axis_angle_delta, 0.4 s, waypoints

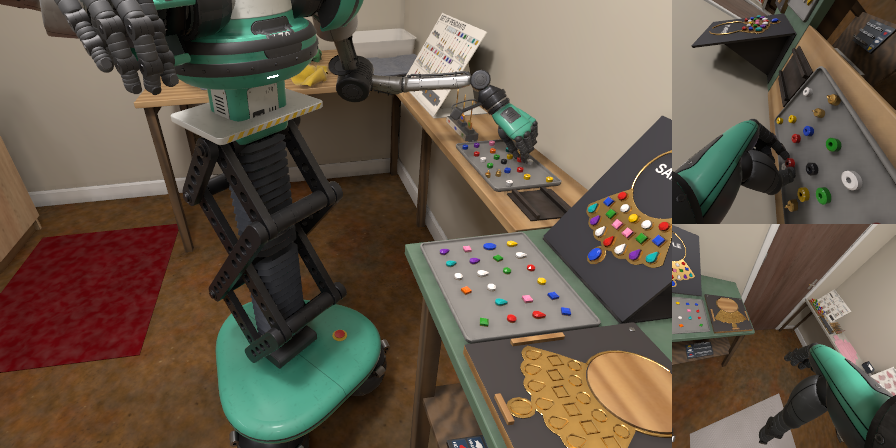R 342 -377 1241, 0 0 -100, 100 0 0, 96, tips 15 -12 123, 21 106 124, 4 106 125, -13 107 122, -28 104 102. L 387 536 829, 22 37 -90, -90 43 -5, 4, tips 15 -33 124, 16 -61 125, 7 -44 70, -10 -40 62, -22 -39 56. Base. Camera 780 -553 1334, -59 59 -55, 73 69 -4

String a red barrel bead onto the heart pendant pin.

right position: 0.0 0.0 0.0
left position: 0.0 0.1 1.4; rotation: 0.27 0.53 -0.80 0.1; gripper: 0.0; thumb: 0.1 -0.4 -0.1; index: 0.1 0.4 -0.2; middle: 0.0 0.0 0.0; ring: 0.0 0.0 0.1; little: 0.0 0.0 0.0
base: 0.0 0.0 0.0
